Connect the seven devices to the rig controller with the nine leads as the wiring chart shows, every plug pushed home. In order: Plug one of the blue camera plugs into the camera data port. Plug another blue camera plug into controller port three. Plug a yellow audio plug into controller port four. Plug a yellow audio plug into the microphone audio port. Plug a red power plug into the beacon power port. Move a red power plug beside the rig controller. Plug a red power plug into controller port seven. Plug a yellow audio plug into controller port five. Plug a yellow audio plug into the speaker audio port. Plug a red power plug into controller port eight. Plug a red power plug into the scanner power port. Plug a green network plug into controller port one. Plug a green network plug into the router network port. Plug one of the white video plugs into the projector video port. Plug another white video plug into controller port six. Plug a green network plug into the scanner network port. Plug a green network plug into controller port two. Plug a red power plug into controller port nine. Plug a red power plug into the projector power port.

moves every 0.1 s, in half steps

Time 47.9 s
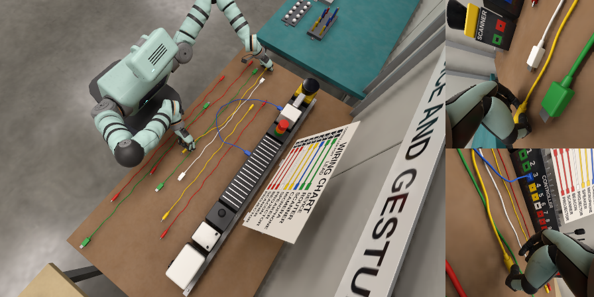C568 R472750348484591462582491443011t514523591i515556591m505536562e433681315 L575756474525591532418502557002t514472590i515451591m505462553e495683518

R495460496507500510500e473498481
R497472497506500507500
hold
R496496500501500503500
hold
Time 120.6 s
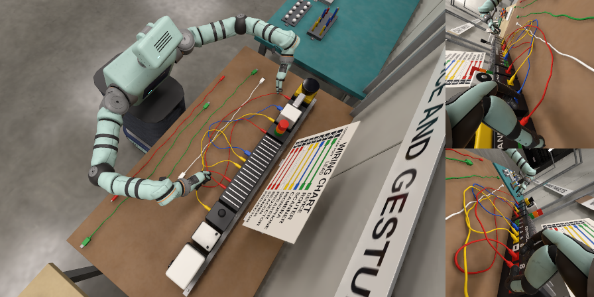C568 R496730304537593498572473564014t514521590i514558592m505536562e398718307 L585735430530594484539503592073t514506604i516414605m503427605e532712505

Lt498507499i502495499m500476502
hold
Lm500494499
Lt500501500
Rt500498504i500503505m500500504
Rt500490511i500513512m499504520
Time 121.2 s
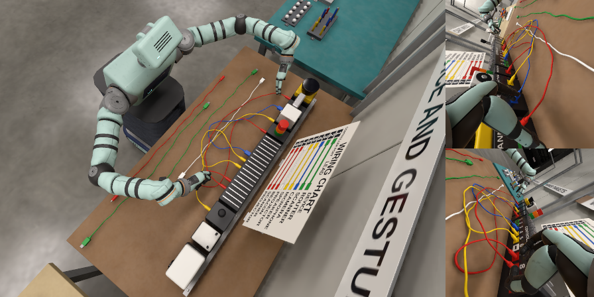C568 R496730304537593498572473564015t514520591i514559593m505536563e398718307 L585735430530594484539503592080t513511603i518411604m503410605e532712505

Rt500478514i501524513m498524537
Rt500474509i503523507m498544536
Rt499479502i504517500m499547522
Rt498488499m501530506
Rm500515500
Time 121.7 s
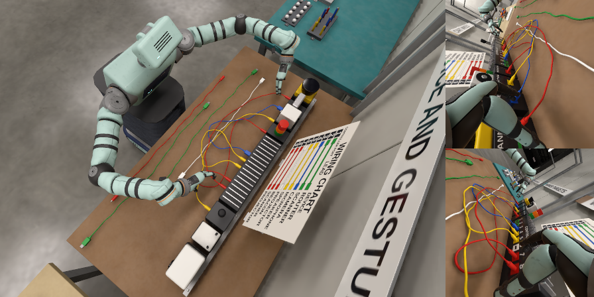C568 R496730304537593498572473564081t513491604i517589604m503584606e398718307 L585735430530594484539503592080t513511603i518411604m503410605e532712505

hold
Rt500503501i500497501m500497500 L497496501500498500500t500496501i500503501m500503500
R488496501499506502500t500509501i500492501m500489500 L493488506499492502500t500490501i500508501m500509500
R475498502501514503500t500514501i500489501m500488500 L485480518499486502500t500487501i500511501m500512500
R445500501502526505500t500513500i500488500m500488500e435474503 L468480540500474504500i500512500m500512500
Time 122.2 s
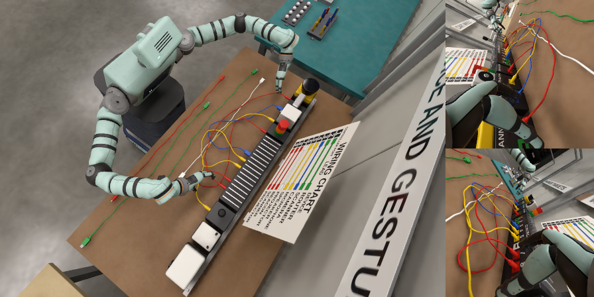C568 R495730304536593497574473561074t513495605i518583605m503581605e395717307 L585733431529594486535504594076t513505604i517417606m503416605e531711508

R420502503503538508500t500511500i500489500m500488500 L453486560498462508500t500492500i500511500m500512500
R421502505505542509500t500512500i500488500m500488500 L453492560496456509500t500496499i500511500m500512500
R435502503504542511500t500514500i500488500m500488500 L461498548498454510500t500497498i500512500m500512500
R450504499504544511500t500512500i500488500m500490500 L472502538499454511500t500493499i500512500m500512500
R456504500504544511500t500505500i500495500m500495500 L476504533498454510500t500490500i500505500m500505500
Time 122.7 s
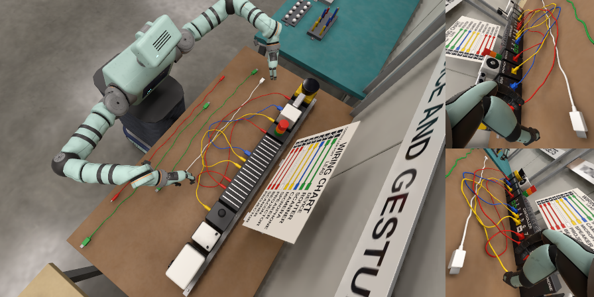C568 R475732304524596487595479525033t512517605i518563605m503561605e371704312 L574732446526597496492506600042t513492604i517437606m503437605e517701527

R455500502504544511500t500503500i500495500m500497500 L475500535498454510500t500488500i500505500m500505500
R453498503504544511500t500503499i500496499 L473498536498454510500t500497500i500504500m500502500
R453500503504544511500t502517495i500488497m500493498 L471500535498454508500t501484497i500514497m500508498
R453502501504546511500t500503499i500497499m500498499 L473502534498454508500t500497500i500501500m500501500
R454504499504544511500t501512496i500492498m500495498 L475502535498454508500t500495500i500501500m500502500
